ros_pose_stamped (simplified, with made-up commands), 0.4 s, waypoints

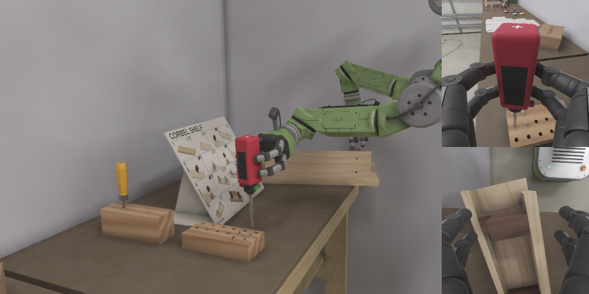R 365 -370 158, -17 -1 -98, -7 100 0, 112, tips 18 -64 147, 18 64 146, -18 64 147, -18 -64 147. L 482 346 214, 22 94 -26, 97 -23 0, 34, tips 18 26 142, 18 -24 143, -18 -25 142, -18 26 143. Base. Camera 102 1188 420, 47 -87 -17, -88 -47 -4
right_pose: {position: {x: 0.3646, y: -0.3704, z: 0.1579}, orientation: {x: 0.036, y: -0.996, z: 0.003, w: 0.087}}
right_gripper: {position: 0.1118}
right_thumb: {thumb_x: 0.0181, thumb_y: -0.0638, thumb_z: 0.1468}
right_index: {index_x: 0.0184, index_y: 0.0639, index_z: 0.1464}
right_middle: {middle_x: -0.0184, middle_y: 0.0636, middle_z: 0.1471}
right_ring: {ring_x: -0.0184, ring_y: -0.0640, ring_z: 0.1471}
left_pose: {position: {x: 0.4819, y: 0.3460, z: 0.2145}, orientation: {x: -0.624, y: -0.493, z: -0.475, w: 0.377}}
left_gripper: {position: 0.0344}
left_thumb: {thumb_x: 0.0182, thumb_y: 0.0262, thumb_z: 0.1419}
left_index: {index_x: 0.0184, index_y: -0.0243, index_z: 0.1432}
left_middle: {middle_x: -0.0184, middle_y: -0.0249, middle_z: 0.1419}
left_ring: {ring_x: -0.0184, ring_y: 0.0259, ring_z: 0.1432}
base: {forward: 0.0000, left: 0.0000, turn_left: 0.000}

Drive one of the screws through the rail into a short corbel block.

right_pose: {position: {x: 0.3649, y: -0.3700, z: 0.1586}, orientation: {x: 0.039, y: -0.996, z: 0.003, w: 0.081}}
right_index: {index_x: 0.0184, index_y: 0.0636, index_z: 0.1472}
right_middle: {middle_x: -0.0184, middle_y: 0.0640, middle_z: 0.1471}
right_ring: {ring_x: -0.0184, ring_y: -0.0644, ring_z: 0.1471}
left_pose: {position: {x: 0.4806, y: 0.3447, z: 0.2152}, orientation: {x: -0.605, y: -0.479, z: -0.496, w: 0.398}}
left_gripper: {position: 0.0189}
left_thumb: {thumb_x: 0.0182, thumb_y: -0.0237, thumb_z: 0.1139}
left_index: {index_x: 0.0184, index_y: 0.0361, index_z: 0.0827}
left_middle: {middle_x: -0.0194, middle_y: 0.0361, middle_z: 0.0914}
left_ring: {ring_x: -0.0184, ring_y: -0.0372, ring_z: 0.0844}
